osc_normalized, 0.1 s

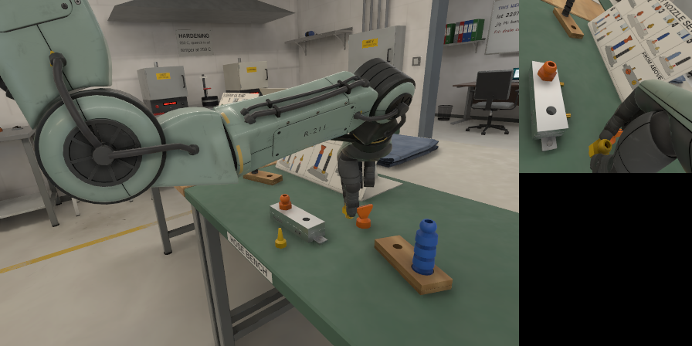R 566 -36 934, 0 -1 -100, 78 62 0, 8, tips 20 39 148, 21 77 150, 8 54 76, -14 52 68. Camera 92 -330 1200, 60 73 -33, 75 -65 -8

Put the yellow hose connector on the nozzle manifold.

[-0.016, 0.054, 0.008, 0.002, -0.005, 0.106, 1.00, 0.000, 0.000, 0.000, 0.000, 0.000, 0.000, 0.000, 0.000, 0.000, 0.000, 0.000, 0.000]
